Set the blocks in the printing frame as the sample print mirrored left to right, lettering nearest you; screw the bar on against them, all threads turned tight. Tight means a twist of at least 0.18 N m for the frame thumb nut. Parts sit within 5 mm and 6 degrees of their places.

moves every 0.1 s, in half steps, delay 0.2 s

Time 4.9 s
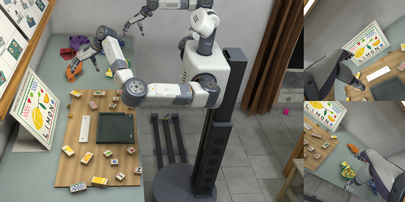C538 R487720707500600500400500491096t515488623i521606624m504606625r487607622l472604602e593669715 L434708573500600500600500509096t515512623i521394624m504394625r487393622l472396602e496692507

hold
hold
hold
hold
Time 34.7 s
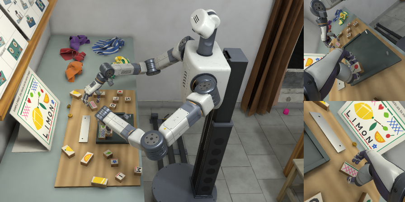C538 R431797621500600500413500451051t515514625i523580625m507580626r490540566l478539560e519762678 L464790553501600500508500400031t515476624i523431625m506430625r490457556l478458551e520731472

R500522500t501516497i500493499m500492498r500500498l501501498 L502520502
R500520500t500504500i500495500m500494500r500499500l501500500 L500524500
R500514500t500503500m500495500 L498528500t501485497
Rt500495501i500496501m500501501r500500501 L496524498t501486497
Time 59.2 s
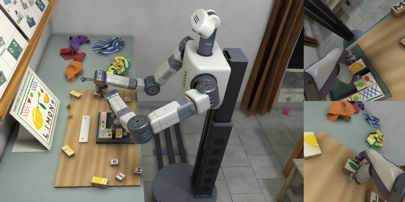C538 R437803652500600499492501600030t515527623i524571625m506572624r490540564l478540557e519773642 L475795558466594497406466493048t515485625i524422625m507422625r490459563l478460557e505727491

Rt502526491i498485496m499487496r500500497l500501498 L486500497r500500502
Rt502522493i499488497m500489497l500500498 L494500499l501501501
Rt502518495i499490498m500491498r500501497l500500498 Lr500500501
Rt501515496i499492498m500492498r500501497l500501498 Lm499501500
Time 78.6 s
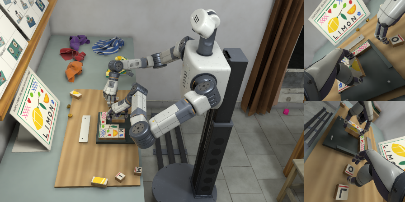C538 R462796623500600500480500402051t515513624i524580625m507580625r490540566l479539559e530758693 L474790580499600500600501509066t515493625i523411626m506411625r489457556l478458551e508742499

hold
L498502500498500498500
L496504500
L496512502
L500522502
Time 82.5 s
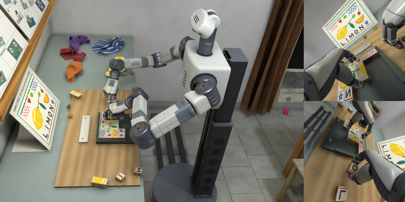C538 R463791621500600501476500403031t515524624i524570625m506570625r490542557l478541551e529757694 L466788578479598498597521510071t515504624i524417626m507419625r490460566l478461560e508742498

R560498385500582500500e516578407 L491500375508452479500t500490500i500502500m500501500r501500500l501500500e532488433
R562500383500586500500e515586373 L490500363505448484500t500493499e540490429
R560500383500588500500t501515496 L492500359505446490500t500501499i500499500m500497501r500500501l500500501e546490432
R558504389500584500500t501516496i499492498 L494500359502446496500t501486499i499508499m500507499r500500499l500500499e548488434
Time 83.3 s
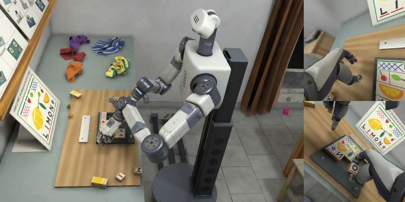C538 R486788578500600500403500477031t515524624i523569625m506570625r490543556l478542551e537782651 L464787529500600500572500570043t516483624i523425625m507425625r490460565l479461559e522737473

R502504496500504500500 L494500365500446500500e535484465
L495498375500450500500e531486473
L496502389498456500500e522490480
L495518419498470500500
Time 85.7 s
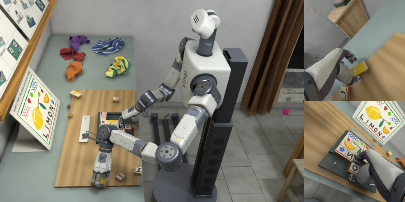C538 R488799572500600500400500495031t515524624i523569625m506570625r490543556l478542551e542785644 L461796480500600500515500599051t515486624i524420625m507420626r490460566l479461560e535735462

hold
R500502500t501508498i500496499m500496499 L500510500t500494500i500511500m500511500
R502500502500498502500t501500500i500499500m500499500 L502520502
R506496503499496512500t500498500i500502500m500502500 L502524502t500494500i500505500m500506500
R510490505498494524500t500496500i500504500m500504500 L500520502t500496500i500503500m500503500
R514482503496496542500t500493500i500508500m500508500r500499502l500499501 L500512502t500496500
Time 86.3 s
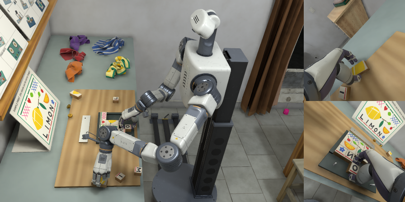C538 R488799572500600500400500495032t515523624i523570625m506570625r490543556l478542551e542785644 L461798480500600500515500599039t515482624i524428625m507428626r490460566l479461560e535736462

R510478503495498552500r500500504l501497503e518498546 L500504500t500496500m500501500
R496484500497500538500t500496500i500504500m500504500r500499504l500498505e503496530 Lt500495499i499502500m500503499l500500499
R476492496498500518500r500498506 Lt501484496i499507498m499509497r500500497l500500497
R461498493r500498505l500500502 Lt502476493i498512497m499513495l501500497
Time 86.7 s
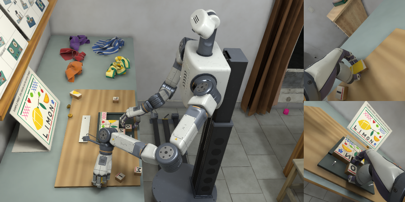C538 R490796573474596498404474492045t515517624i523577625m506577625r490543558l478540552e546785651 L461801480500600500515500599033t515479625i524430625m507430626r490460566l479461560e535737463

R457500492r500500503l500501503 Lt502480495i499510498m499511496r500500497
R462500495r500500502 Li499510498m500511496r500500497l501499497
R472500498r500500502l501500502 Lt501482496i499509498m500510497r500500497
R484500499l501500501 Lt501484496i499508498m500509497r500500497
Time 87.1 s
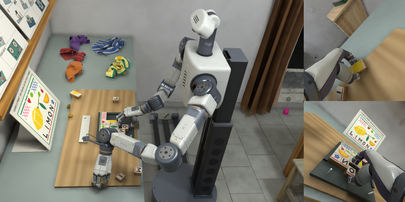C538 R483795571466594497406466492048t515515624i523578625m506578625r490541564l478539556e543784652 L461801480500600500515500599030t515476624i523431625m506432625r490460563l479461557e535737463

Rr500499501l501500501 Lt501487497i499506499m500507498r500500497l500500498
Rl500500501 Lt501489498i500505499m500506498l500500498
Lt500490498r500499497l500500498
R500498500t501501500 L500498500t500492499i500504499m500505499l500499498
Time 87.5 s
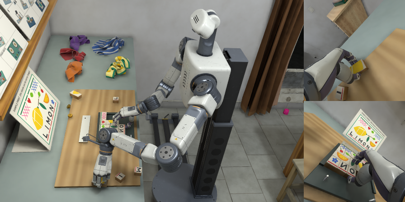C538 R479795571466594497406466492048t514515624i523578625m506578625r490541566l479540559e541784651 L461801480500600500515500599030t515477624i523431625m506432625r490460560l479460554e535737463

R502488500 L500478500t500492499
R504476500t501502500 L500456500500500498500t500493499m500504499r499499499l500499499
R500466504501500494500t500501500e485494491 L500438504i499502500r499498500
R491466511501502486500e475492486 L501436510500506500500t500494499m499503499l500500501
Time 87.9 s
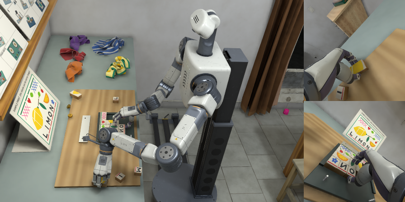C538 R479794571466594497406466492048t515515624i523578625m506578625r490540566l478540559e541784651 L461799480500600500515500599031t515478625i524431625m507432626r491459557l479459552e535737462

R470478525502506476500e469490485 L500456520500514500500t500495499r500500502l500500502
R450492542503510470500e467488491 L499484532500524500500t500496499i500502499m500502499r500501502l501501502
R426498564501516468500e460482500 L500500550500538498500r500501503l501501502
R408498582499520468500 L502500568500552500500l501501502
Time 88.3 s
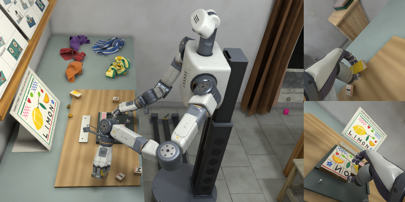C538 R477788574475597498403475494047t515516624i523578625m506578625r490540566l478540559e536782648 L462788482500600500519500598032t515478625i523431626m506431626r490458558l478459552e535733461

R399498594498522476500e446470525 L502500589500564500500t501491499i500503500m500504499e498494498
R399498598499522484500e449468536 L503500601500572500500t501486497i500506499m499507498r500499499l500500499e496494500
R397498597501524494500e459470535 L503500607500578500500t501483496i499508498m499508497r500499498l500499498e494496503
R397500597500524498500 L505500609502580500500t501486497i499507499r500499497e494498503
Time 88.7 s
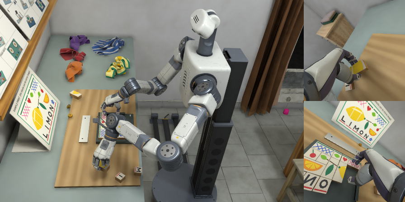C538 R460788589497600500400497507047t515516624i523578625m506578625r490540566l478540559e527778650 L462788496500600500552500586032t515478624i524431625m507431625r490459560l479460555e535732460

R399500598500522502500 L505500609502580498500t501488498i499506499m500507498l500499498
R399498598500522502500 L503500609502580500500t501490498i499505499m500506499r500499498
R399500598502522502500 L503500609502580500500t501491498i500504499m500505499r500499498
R397500597502524502500 L504500611502582500500t500493499i500503499m500504499
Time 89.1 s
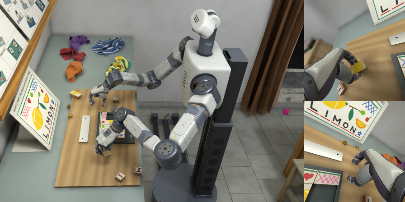C538 R439787610500600500403500523047t515516624i523578625m506578625r490540566l478540559e519772657 L463788518501600499590500543031t515477624i524431626m506432625r490458558l478459553e533732461

R399500596500524502500 L503500609502580500500t500494499i500502499m500503499r500501500e468492521
R401498594500522502500 L502500611502582500500t500495499r500501502l501500501
R412500585502520502500 L500500610502582500500l501501502
R428504570502516502500 L502500611502582498500t500492499i500503500m500504499
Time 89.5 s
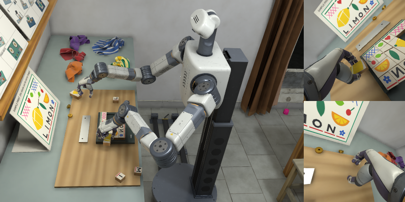C538 R418787630500600500408500539047t515516624i523578625m506578625r490540566l478540559e510764659 L463788541500600499599499487032t515478624i524431625m506432626r490457556l478459552e528732465

R447516550502512502500 L503500609502580498500t501489498i499504499m500505498l501500500
R467530531502508502500 L501498608502580500500t501487498i499505499m500506498r500499498l500499499
R485538513 L501500606502578500500t501489498
R494532503 L501500600502574500500t500490498m500505498l500499499
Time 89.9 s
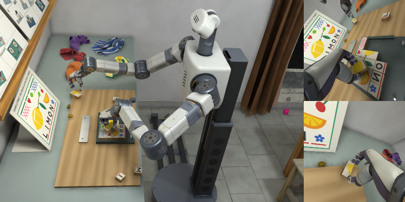C538 R402788645500600499413500550047t515516624i523578625m506578625r490540566l478540559e502755658 L464788564501600499575499433031t515478624i524431625m506431626r490458559l479459553e518730474

R500520498 L502498589502566500500t500491498i500504499l500500499e449490576
R500508500500500500500 L502500572502554500500t500492499m500504499
L501504554500540500500i500503500
R500498498 L503508536500528500500
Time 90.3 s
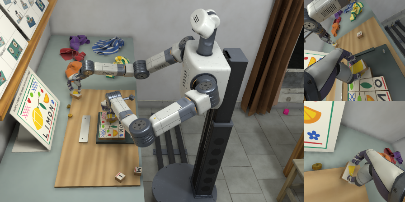C538 R400795647500600500414500551047t515516624i523578625m506578625r490540566l478540559e502755656 L465788585501600500530500405031t515478624i524431625m507432626r490457557l478458552e506728489

L500510520500516500500
L499510508500508500500t501494499r500500501l500500501
L500506502t500496499i500502499m499503499r500501502
Lt500497499r500501503l501501503
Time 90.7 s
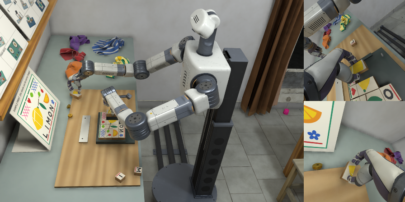C538 R400795647500600500414500551047t515516624i523578625m506578625r490540566l478540559e502755656 L465789594501600500508500400032t515478625i524431626m507431626r490457557l478459551e502729499

Lt500497499i500501499r500501503l501501503
Lt500495499r500501503l501501503
Rt500494500i500506500m500506500 Lt501491499i499503500m500504499r500501501
R500502500t500482500i500518500m500518500 L502506500502502500500t501486497i499506499m500507498r500500499l500500499
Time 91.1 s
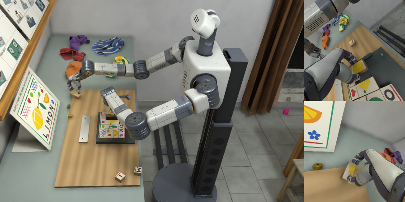C538 R400795647500600500414500551047t515516624i523578625m506578625r490540566l478540559e502755656 L465790594501600500507499400032t515479624i524431625m506431626r490458559l479460554e502730499

R500504502t500481500i500518500m500519500 L502512500502504502500t501483496i499508498m500509497r500500497l500500498
R500506502i500513500 L502518500t501485496i499507498m500508497
R500506500 L500522500t501487498r500499497l500499498
R502504500 L500524500t501489498i499506499m500507498
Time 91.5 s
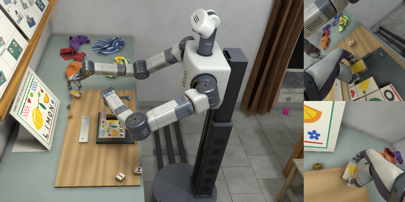C538 R400795647500600500414500551077t515502625i523593626m506593625r490540566l478540559e502755656 L465791594500600500506500400031t515477624i524431625m506432626r490459560l478460554e502731499

L498524500m500506498l500499498
L498516500t501489498i500505500r499499499
L496506500t500490498i500504499m500505498
L496502500t500492498m500504499
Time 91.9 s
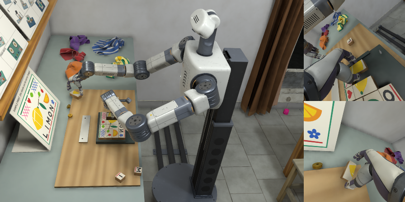C538 R400796647500600500414500551087t515496624i523598626m506598625r490540566l478540559e502756656 L465796594500600500506500400031t515478624i523432625m506432626r490458557l478459552e503733500

Lt500494499i500503499r500500501l501500501
L500502500m499503499r500501502
Lt500491499m499505499l501501502
Lt501489498i499504499r500500499l500500501
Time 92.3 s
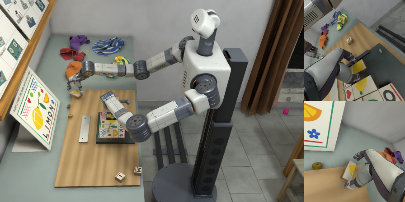C538 R400796647500600500414500551087t515496624i523598626m506598625r490540566l478540559e502756656 L464797594500600500506500400031t515478624i524431625m507432626r490457556l478459551e503734500

Lt501488498l500500499
R498502500t500507500i500495500m500494500 Lt500492499m500504499r500499499
R498512500500500498500t500505501i500499500m500498500 Lt500498500i500501500m500501500r500500501l501500500
R500522498t500517501i500493501m500492500r500500498l500500499 L500500502498498498500t500501500i500499500m500499500l500500501
R500530498t500505500i500496500r500500501l500499500 L499498506488496497500t500503500i501497500m500497500
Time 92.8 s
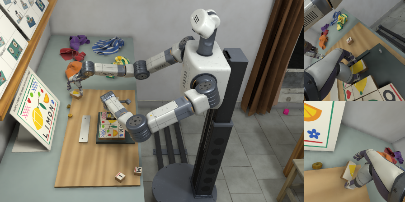C538 R400796647500600500414500551085t515497624i523597626m506597625r490540566l478540559e502756656 L465797594500600500505500400031t515478624i524431625m506432626r490458557l478459552e503734500

R500532500t500501499i500497499r500500501 L499496510476496498500t500505500i500495500m500495500
R500524502t500494499i500502499m500500501 L499490516458498496500t500508499i500492500m500490499r500500502l501502502e462448569
Rt501513500i500496501m500493500r500500499l501500499 L499488514446498495500t500504500m500493499l501502503e460438589
Rt502532497i499486501m500483498r500500497l501501497 L498490500460498499500r500503504l500501502
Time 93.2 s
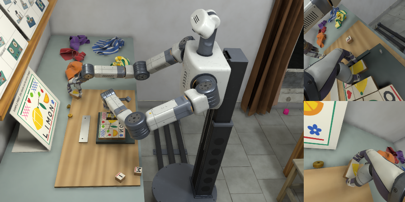C538 R400801647501600500414500551070t515506625i523591626m506591625r490540566l478539559e502756655 L465797595501600492507492401037t515481625i524429625m506429626r490458558l478459553e501731504

Rt503543492i499479500m500478496 L502494482482500500500t500499500r500502504l500500502
Rt502537492i499482499r500500497l501500497 L503498466r500502504
Rt501535493i499483499m499479496r500500497l501500498 L501500460r500500502l501500502
Rt501530495i499485500m499483497r500500497l500500498 L501500466r500500502
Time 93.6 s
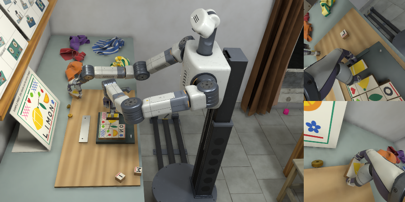C538 R400803647500600500414501551066t516509625i523590626m506589626r490540564l479539557e502756655 L464795594503594466508466406048t515485625i524422625m506422625r490460562l478461555e495723515

Rt500524497i499489500m500486498r500500497l500500498 L502500478l500500502
R500500502t500517499i500493500m500490499r500500497l500500498 L501500490r500500502l500500502
Rt500511499i500495500m500492499l500501498 L500500496
Rt500508499i500497500m500494499r500501497l500501498
